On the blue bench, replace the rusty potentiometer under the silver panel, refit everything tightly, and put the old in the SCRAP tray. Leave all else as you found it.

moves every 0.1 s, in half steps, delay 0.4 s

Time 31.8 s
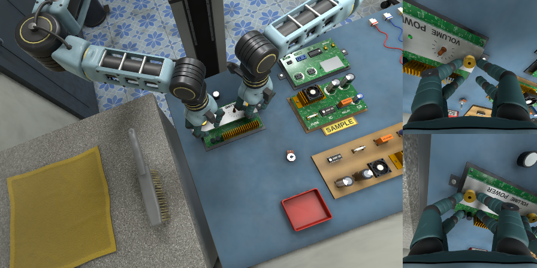C569 R481653311506600493574500567021t519482631i519519631m481519631r481481631e406585336 L516654323505600494575500567021t518518631i519481631m481482631r481519631e575595371

R508498515500396500500t500509497i500487496m500490496r500510496 L507498517500396500500t500488496i500516494m500513494r500487495
R507498519500376500500t500511496i500484494m500486494r500514495 L506498521500376500500i500515494m500512495r500488495
R504498522500366500500 L504498522500366500500t500489496i500516493r500491496
R498498522500362500500t500511496i500484494m500493497r500508497e500496500 L499498523500364500500
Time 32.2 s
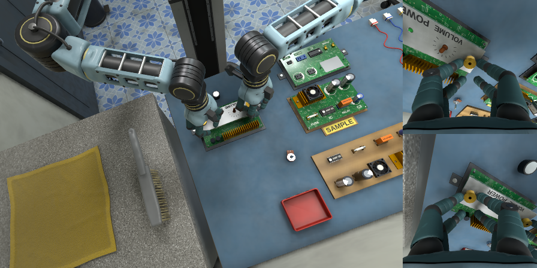C569 R481653311507600495558500582019t519483631i519518631m481516631r481484630e405586336 L516654324507600496558500582017t518517631i519483631m481488630r481514630e575596371

R495498524500362500500 L496498522500362500500m500506498
R489496522500362500500r500505498 L492496521500362500500r500494498
R486496519500362500500 L488496519500362500500
R483496516500362500500 L485496516501362498500
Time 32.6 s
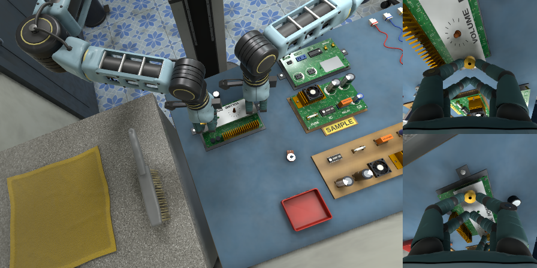C569 R482653315508600501484500599015t519485631i519516631m481506627r481494627e405586336 L517654327508600501484500599015t518515630i519484631m481495627r481507627e575599372

R481496513500362500500 L482496511500362500500
R479496508500362500500 L481496509500362500500e490530505
R478496504500362500500 L480496504500362500500e490528505
R479496500500364500500 L481496501500360500500
